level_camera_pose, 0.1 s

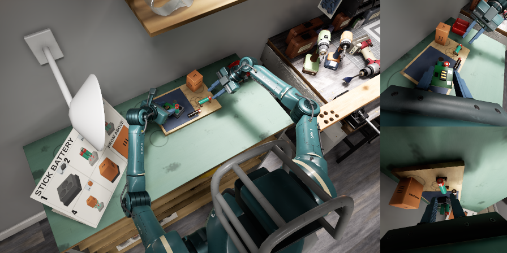R 142 1062 746, -63 75 -18, 49 21 -84, 31. L -58 1016 635, 47 65 60, 79 -1 -61, 46. Base. Camera 2014, 3 88 47, 100 -4 0
R535765436437575482549521416031 L486754409547565560579499439046 B500500500

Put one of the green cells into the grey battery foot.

R533768436 L486754409547565560579499439041
